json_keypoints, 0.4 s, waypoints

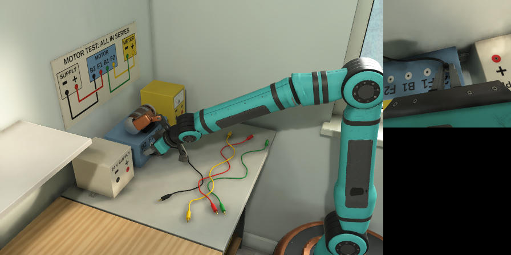R 807 55 66, 76 -5 -65, 6 100 -1, 12. Camera 269 1042 854, 29 -80 -52, -94 -34 0
{"arm": {"points": [716.2, 60.6, 144.1, 806.1, 38.6, 66.1, 808.1, 70.5, 65.9]}}

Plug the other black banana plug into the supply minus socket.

{"arm": {"points": [712.8, 61.2, 146.2, 802.3, 30.2, 68.3, 805.4, 80.0, 68.1]}}
